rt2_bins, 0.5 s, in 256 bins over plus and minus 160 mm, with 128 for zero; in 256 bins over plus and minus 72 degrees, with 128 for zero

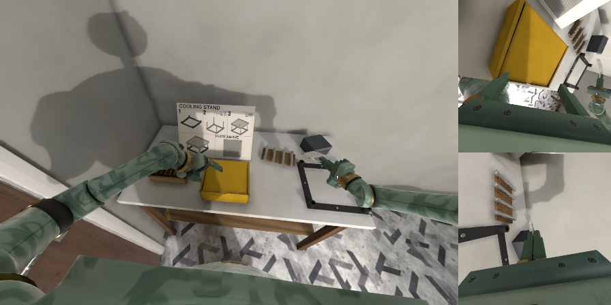R 565 -361 170, 90 34 -26, 24 9 97, 0. L 435 123 179, 24 -52 -82, 20 -80 57, 100. Base. Head 6 49. Camera 102 10 702, 66 7 -75, 10 -99 0

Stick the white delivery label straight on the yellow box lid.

0 128 128 128 128 128 128 255 128 128 128 128 128 128 24 109 147 128 128 128
